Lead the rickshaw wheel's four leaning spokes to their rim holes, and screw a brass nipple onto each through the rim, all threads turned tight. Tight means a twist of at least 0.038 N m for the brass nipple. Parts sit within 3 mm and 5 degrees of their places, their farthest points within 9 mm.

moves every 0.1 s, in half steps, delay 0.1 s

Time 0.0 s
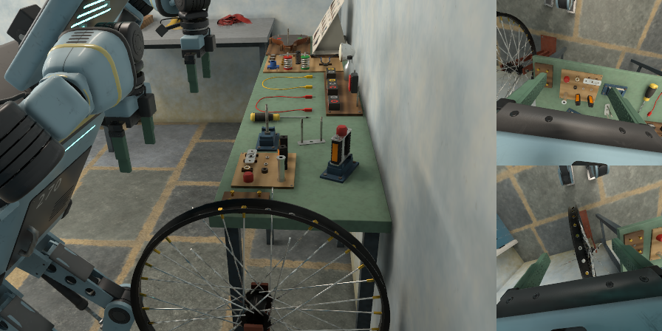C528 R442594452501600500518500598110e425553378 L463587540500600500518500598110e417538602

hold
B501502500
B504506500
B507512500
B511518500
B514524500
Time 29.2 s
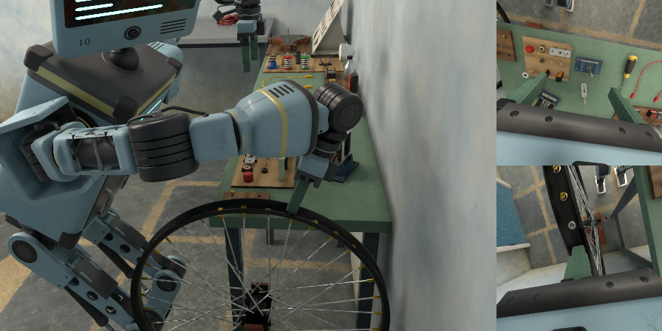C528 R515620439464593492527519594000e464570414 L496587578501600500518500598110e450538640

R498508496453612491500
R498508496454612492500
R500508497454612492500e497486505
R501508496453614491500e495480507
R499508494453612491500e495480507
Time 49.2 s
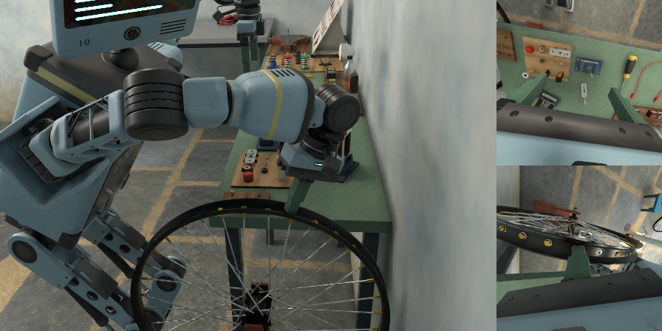C528 R514620439464593491410463476000e462556421 L495587578501600500518500598110e450538640

R501514496451614493500e502480526
R499514494453614491500e500476527
R499514494463590493500
R500514497481546496500
hold
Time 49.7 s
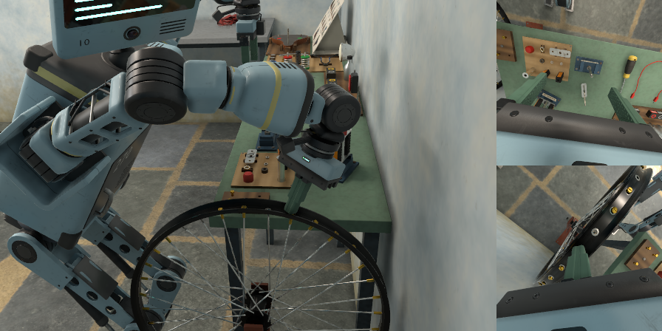C528 R514620439463593491433480572000e462551427 L495587578501600500518500598110e450538640

hold
hold
R506504499
R510496500502496501500e505514493
R510494500518458503500e505534469
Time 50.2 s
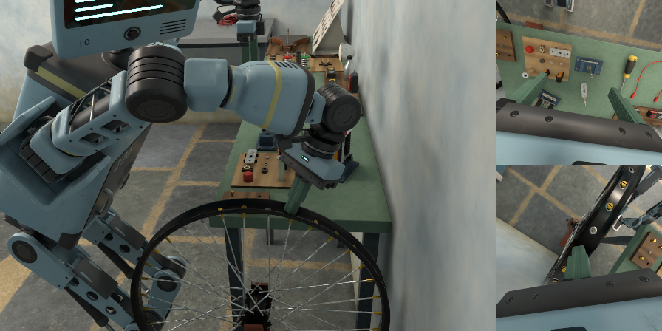C528 R515620439463592491437482575000e462550427 L496587578500600500518500598110e450538640

R503496500534418507500e502538462
R500498497541398507500
R500500500543392508500
R499500502545390509500
R500502500542396510500
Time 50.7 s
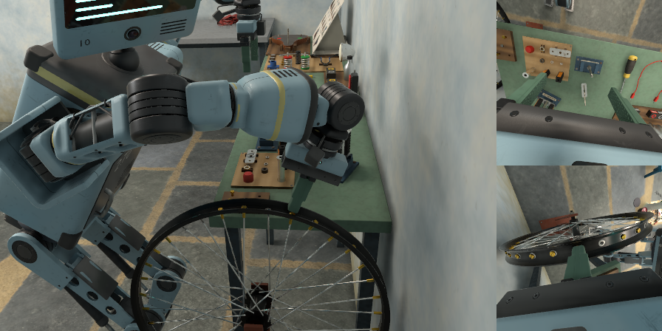C528 R516619439463593491407463498000e463558420 L496587578501600500518500598110e450538640

R497510498527432507500
R492518497509478501500e497504490
R494516498485536497500e496492499
R496512499466584493500e499484509
R496512499457608492500e498480513
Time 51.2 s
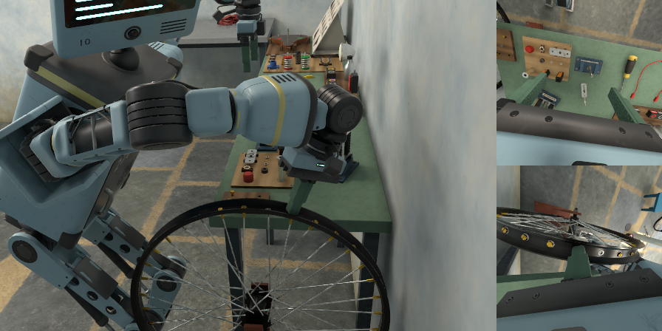C528 R515621439464593491411463475000e463560418 L496587578500600500518500598110e450538640

R495512497454614492500
R496512495453614494500
R496512495456608493500
R501504498472572495500
R507494500488530499522e505506503
